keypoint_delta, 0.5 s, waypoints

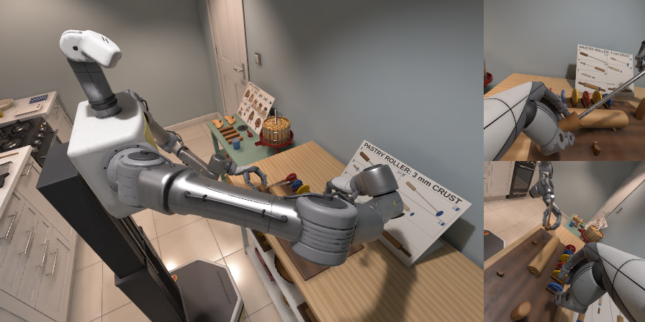R 264 690 562, 0 100 0, -42 0 91, 22, tips 15 32 134, 26 70 135, 7 70 135, -11 44 71. L 7 804 785, 48 69 -54, -82 12 -57, 24, tips 15 -29 134, 25 -69 135, 6 -70 135, -11 -70 131. Base. Camera 1752, -6 63 78, 99 10 0

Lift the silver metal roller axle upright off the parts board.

R460534527544496525547496516t500500500i500500500m500500500r500500501 L477536534543423469517429456t502468488i498518493m500510496r500505498 B500500500
